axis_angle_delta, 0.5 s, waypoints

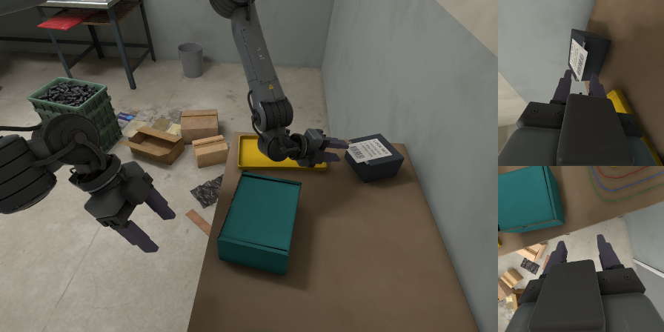R 428 -25 195, 44 16 -88, 34 -94 0, 59. L 590 474 95, 59 73 -34, -21 -27 -94, 36. Base. Camera 729 -185 651, -39 59 -70, 83 56 1

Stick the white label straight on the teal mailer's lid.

right position: 0.0 0.0 0.0
left position: 2.8 3.4 -0.8; rotation: 0.04 0.11 -0.99 0.5
